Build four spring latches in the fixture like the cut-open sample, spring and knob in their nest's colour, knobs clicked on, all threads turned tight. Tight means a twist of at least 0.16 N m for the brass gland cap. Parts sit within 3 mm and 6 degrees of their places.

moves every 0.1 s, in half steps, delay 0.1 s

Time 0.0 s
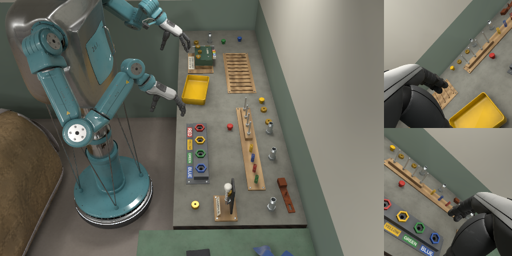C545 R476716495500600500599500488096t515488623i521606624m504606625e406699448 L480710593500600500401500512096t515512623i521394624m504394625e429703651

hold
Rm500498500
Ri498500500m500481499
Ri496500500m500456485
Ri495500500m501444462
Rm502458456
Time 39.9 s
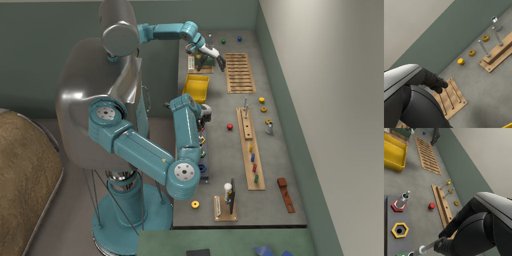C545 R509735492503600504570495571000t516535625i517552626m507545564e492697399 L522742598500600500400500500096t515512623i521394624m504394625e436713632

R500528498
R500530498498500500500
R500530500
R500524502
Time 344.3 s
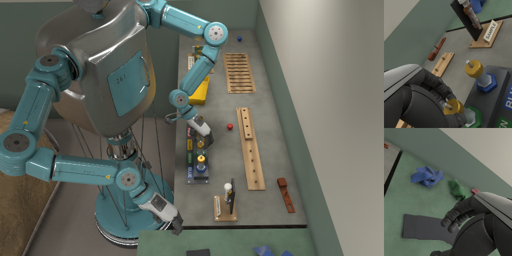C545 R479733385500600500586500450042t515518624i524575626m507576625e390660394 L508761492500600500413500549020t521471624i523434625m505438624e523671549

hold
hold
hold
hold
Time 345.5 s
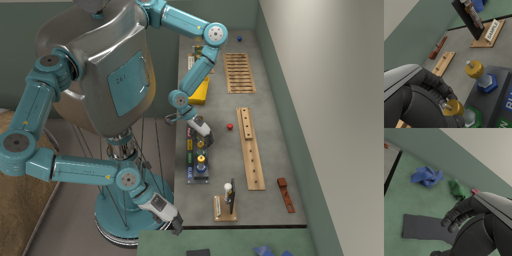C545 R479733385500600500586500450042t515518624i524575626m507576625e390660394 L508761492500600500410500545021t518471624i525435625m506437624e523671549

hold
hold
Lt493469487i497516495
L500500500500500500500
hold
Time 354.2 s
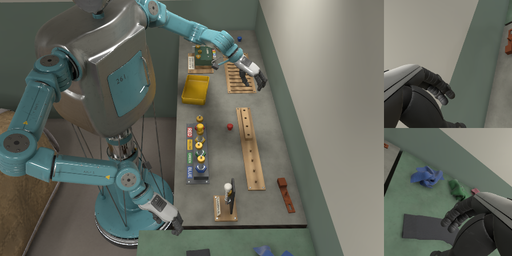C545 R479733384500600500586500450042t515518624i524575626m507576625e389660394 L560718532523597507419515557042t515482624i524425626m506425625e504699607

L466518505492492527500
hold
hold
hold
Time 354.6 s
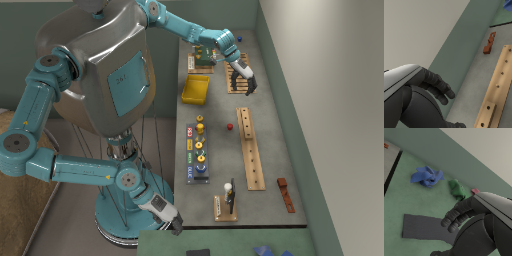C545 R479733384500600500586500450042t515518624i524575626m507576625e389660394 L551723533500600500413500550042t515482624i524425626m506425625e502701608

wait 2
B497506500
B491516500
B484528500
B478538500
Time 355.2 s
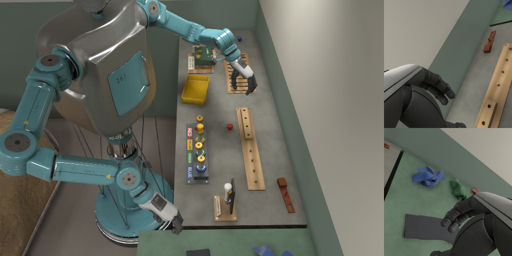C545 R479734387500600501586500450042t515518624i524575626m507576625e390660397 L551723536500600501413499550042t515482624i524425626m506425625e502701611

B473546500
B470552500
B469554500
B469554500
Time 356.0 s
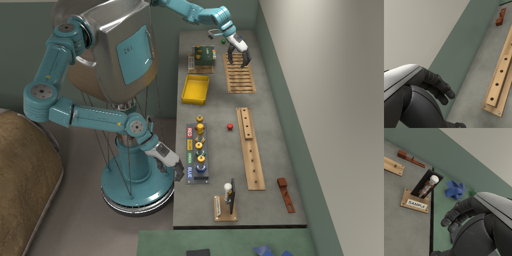C545 R479733436500600500586500450042t515518624i524575626m507576625e390660445 L551723585500600500414500550042t515482624i524425626m506425625e502701659

B489518500
hold
hold
hold
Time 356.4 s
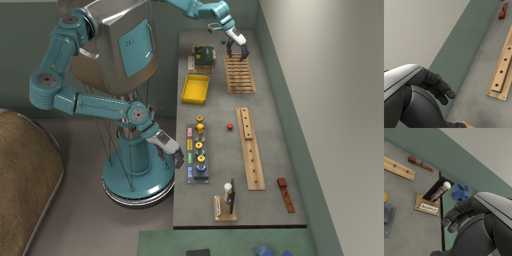C545 R479733447500600500586500449042t515518624i524575626m507576625e389660455 L551723596500600500414500550042t515482624i524425626m506425625e502701669

hold
hold
hold
hold
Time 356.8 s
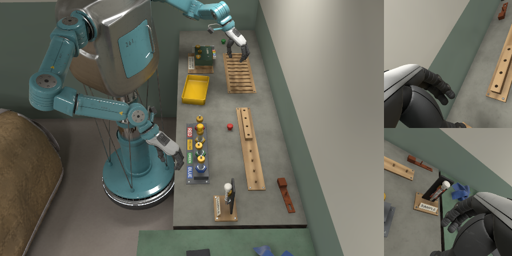C545 R479733446500600500586500449042t515518624i524575626m507576625e389660455 L551723595500600500414500550042t515482624i524425626m506425625e502701669

hold
hold
hold
L500506520500496500500m500499500
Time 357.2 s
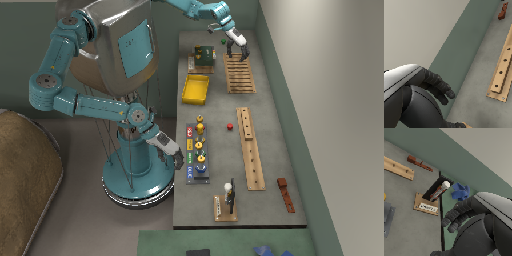C545 R479733446500600500586500449042t515518624i524575626m507576625e389660455 L551723595500600500414500550042t515482624i524425626m506425625e502701669

L499514544500490500500
L498524574500482500500
L497530594500478500500
L496534605500476500500
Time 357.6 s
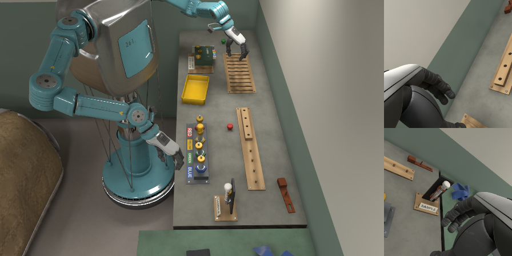C545 R479733446500600500586500449042t515518624i524575626m507576625e389660455 L551726603500600500410500544043t515482624i524425626m506424625e498699676

L496536609500476500500
L496536609500476500500
L497536611502474500500
L497536611502474500500
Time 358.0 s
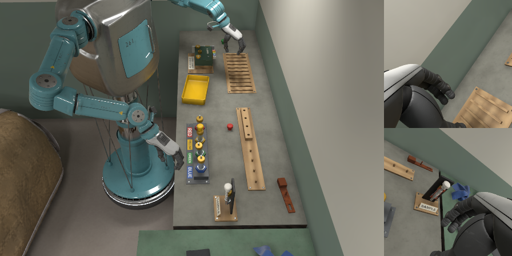C545 R479733446500600500586500449042t515518624i524575626m507576625e389660455 L551733625500600500404500528043t515482624i524425626m506424625e485692692

L497538611502474500500
L497538611502476500500
L496536609500476500500
L496536609500474500500
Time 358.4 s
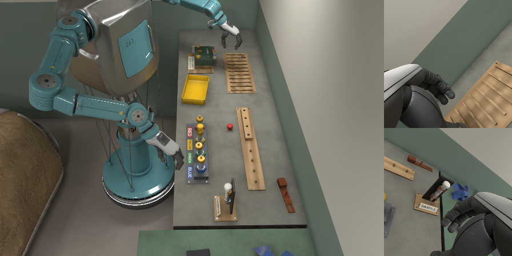C545 R479733446500600500586500449042t515518624i524575626m507576625e389660455 L550741648500600500401500511043t515482624i524425626m506424625e470693697

L496536609502474500500
L497536611502474500500
L497536611502476500500
L496536609500476500500
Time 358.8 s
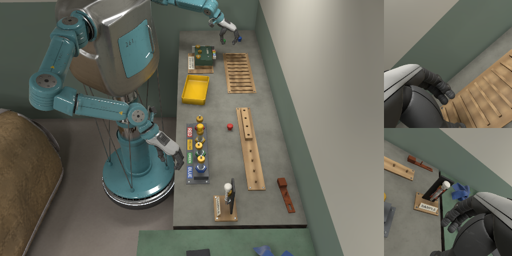C545 R479733446500600500586500449042t515518624i524575626m507576625e389660455 L550748671500600500400500492043t515482624i524425626m506424625e459694698

L496536609500474500500
L498536608502474500500
L498536608502476500500
L498536606500476500500
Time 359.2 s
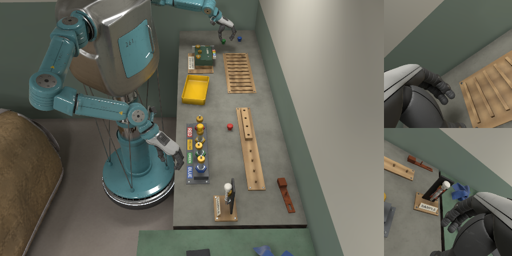C545 R479733446500600500586500449042t515518624i524575626m507576625e389660455 L549755693500600500403500475043t515482624i524425626m506424625e454695698

L496536607500474500500
L498538602502476500500e520500498
L497540594502478500500e528500498
L498538570502484500500
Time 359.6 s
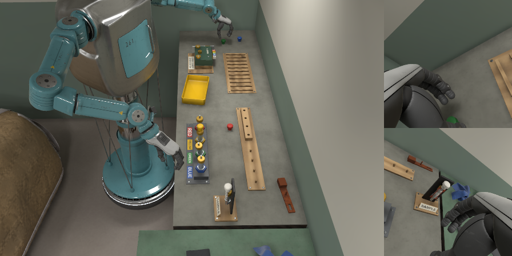C545 R479733446500600500586500449042t515518624i524575626m507576625e389660455 L549763715499600499409499458043t515482624i524425626m506424625e457696698

L497534544502490500500
L500520522
L501506508500498500500
hold
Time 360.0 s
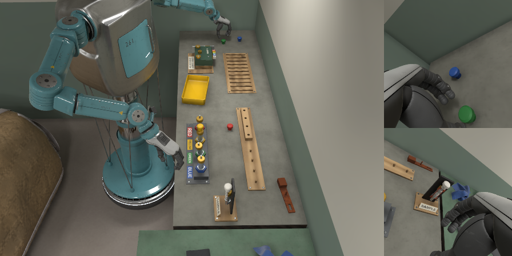C545 R479733446500600500586500449042t515518624i524575626m507576625e389660455 L548770726499600500413500451043t515482624i524425626m506424625e462697697

hold
hold
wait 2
L500500498
hold
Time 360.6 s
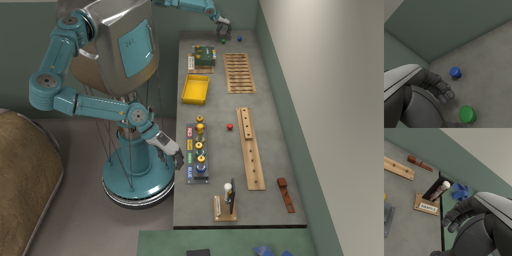C545 R479733446500600500586500449042t515518624i524575626m507576625e389660455 L548770726499600500413499450043t515482624i524425626m506424625e462697696

hold
hold
L504514494t500495500i500506500m500505500
L505530490
L503538492t500495500i500506500m500505500
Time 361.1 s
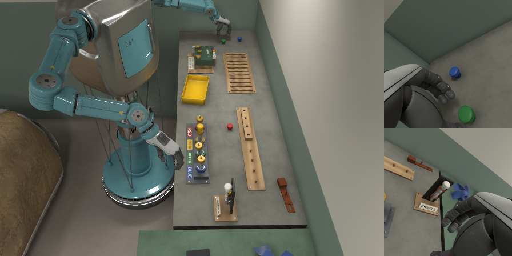C545 R479733446500600500586500449042t515518624i524575626m507576625e389660455 L548771726499600500413499450041t515481624i524426626m506425625e462697696

L502536496t500496500i500506500m500505500
L500522500t500496500i500506500m500505500
Lt500496500i500506500m500505500
Lt500496500i500506500m500505500
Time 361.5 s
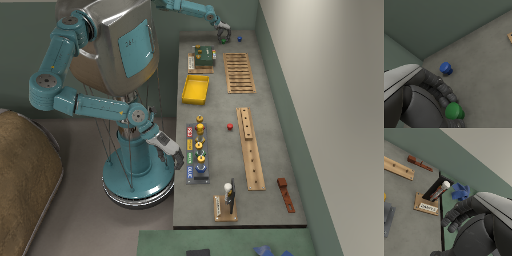C545 R479733446500600500586500449042t515518624i524575626m507576625e389660455 L549777725499600500413499450028t515475624i524434626m506432625e465700693

Lt500501500i500501500m500505500
Lt500501500m500505500
Lt501492499i499505499m500502499
Lt502479495i499511497m500506497
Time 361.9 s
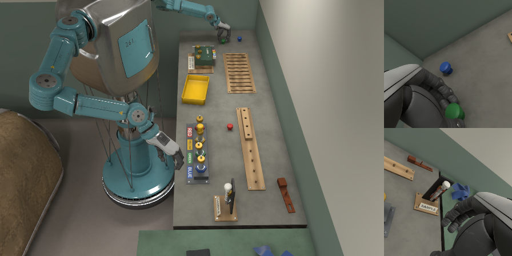C545 R479733446500600500586500449042t515518624i524575626m507576625e389660455 L549777725500600500413499450024t515476625i524437626m506437626e465700693

Lt502478494i499511497m500506497
Lt502477493i498512496m500509496
L500488496t502477492i497513495m499510495
L499468492500502498500t502477492m499511495
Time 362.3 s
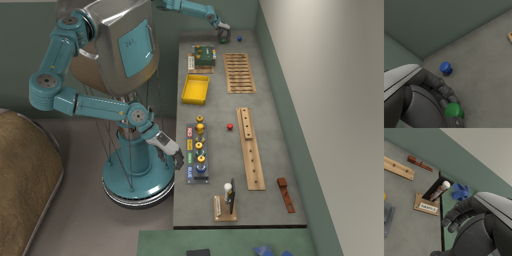C545 R479733446500600500586500449042t515518624i524575626m507576625e389660455 L549777725499600500413499450020t515472624i525438626m507436625e465700693

L498454470500508498500t503476491i497514495
L495448438500516500500t503475491
L493454410500524500500
L492462394500528500500t504472490i498516495m500512495
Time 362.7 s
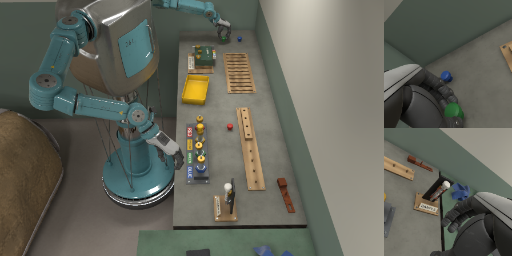C545 R479733446500600500586500449042t515518624i524575626m507576625e389660455 L548769718500600500410500455020t514472624i524438626m506437625e459698696

L489472389500528500500t504469488i497517494m500514494
L491478386500530500500
L491480386498530500500i496517493e492496503
L491482386498530502500i497517493
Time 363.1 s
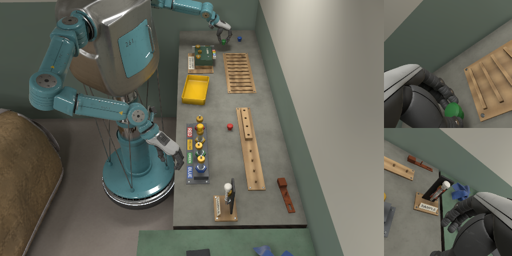C545 R479733446500600500586500449042t515518624i524575626m507576625e389660455 L547763696501600501403501474019t514472624i524439626m507437625e452698696

L491482386498530502500
L491482386498530500500
L491480386500530500500
L491480386500530500500
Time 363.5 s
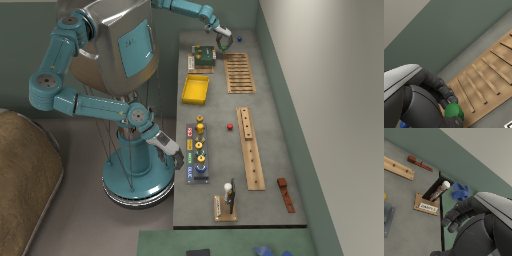C545 R479733446500600500586500449042t515518624i524575626m507576625e389660455 L544759672500600500400500496019t514472624i524439626m507437625e452698696

L491480386498530500500t506468487
L491482388498530500500
L491482388500530500500e547506490
L491480386500530500500
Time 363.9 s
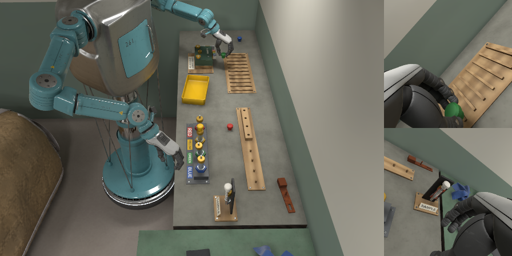C545 R479733446500600500586500449042t515518624i524575626m507576625e389660455 L542755649500600500401500517019t515472624i524439626m507437625e458700694

L491480386498530500500
L491482386498530500500
L491482386498530500500
L491480386500530500500
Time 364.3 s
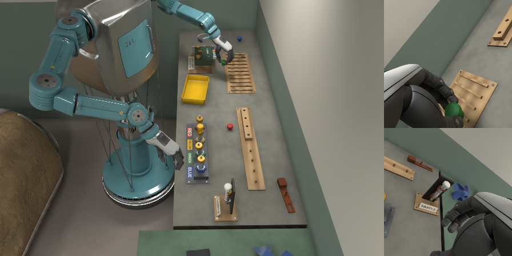C545 R479733446500600500586500449042t515518624i524575626m507576625e389660455 L540751625501600500407500538019t515472624i524438626m507437625e470703689

L491480386500530502500
L491480386498530502500
L491480386498530500500
L491480386498530500500
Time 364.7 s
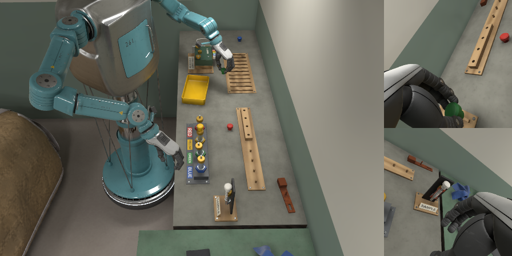C545 R479733446500600500586500449042t515518624i524575626m507576625e389660455 L538747601500600501418500557019t515472624i524438626m507437625e482709677

L491480386498530500500
L491482386498530500500
L489482387500530500500
L489480387500528500500
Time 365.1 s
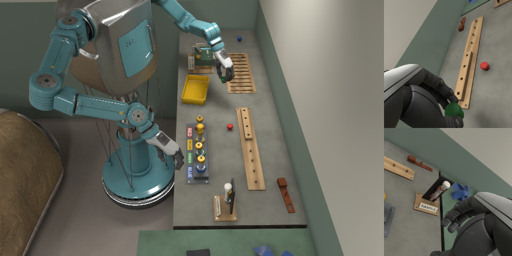C545 R479733446500600500586500449042t515518624i524575626m507576625e389660455 L536743578500600500432500573019t515472624i524438626m507437625e492714660

L491480386498528500500
L491482386498530500500
L491484388498530500500
L492488392500528500500
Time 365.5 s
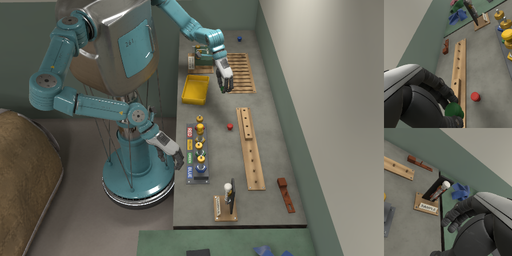C545 R479733446500600500586500449042t515518624i524575626m507576625e389660455 L534739554500600500449500586019t515472624i524438626m507437625e500713640

L491496408500524500500
L493506432498518500500
L497510462498510500500
L499506486
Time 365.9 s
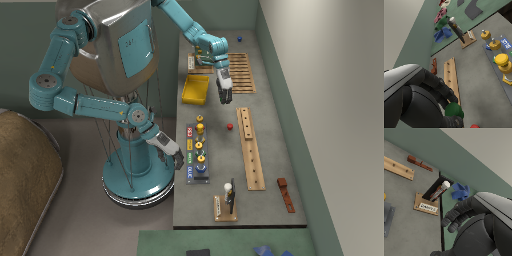C545 R479733446500600500586500449042t515518624i524575626m507576625e389660455 L533738535500600501464499593019t515472624i524438626m507437625e503710623

hold
L500500500
hold
hold
R500498500e498504500 L500498500e502506500
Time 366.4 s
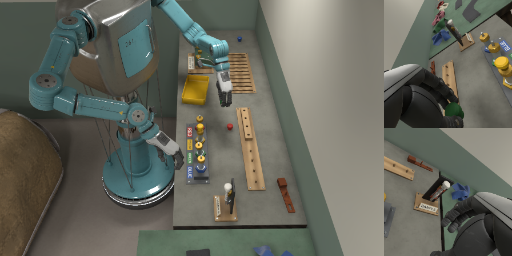C545 R479733446500600500586500449042t515518624i524575626m507576625e389660455 L533739533500600500466500594019t515472624i524438626m507437625e503709622

Re496510498 Le504512498
R500498500e494516498 Le508520497
Re492520497 Lt506469488i497518493e512524495
Re492524497 Le516528495
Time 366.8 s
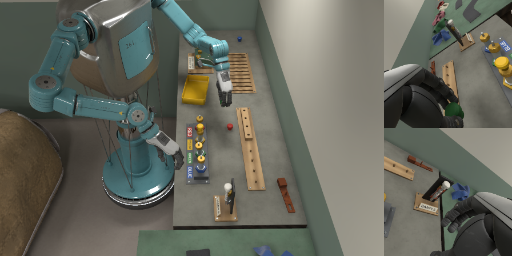C545 R479733446500600500586500449042t515518624i524575626m507576625e389661455 L532739533500600500466500594019t515472624i524438626m507437625e504712621

Re492526497 Le516530495
Re492528497 Le515530493
R500500500e494528496 Le513528493
Re496524498 L500500500e511524493
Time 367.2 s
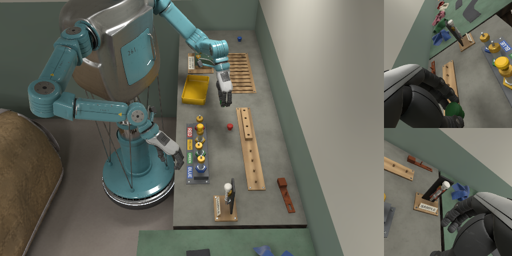C545 R479733446500600500586500449042t515518624i524575626m507576625e387667454 L532739533500600500466500594019t516472624i525439626m507437625e507718620

R500502500e496518498 L500500500e510518495
Re498510498 L500502500e506510498
hold
R500500500
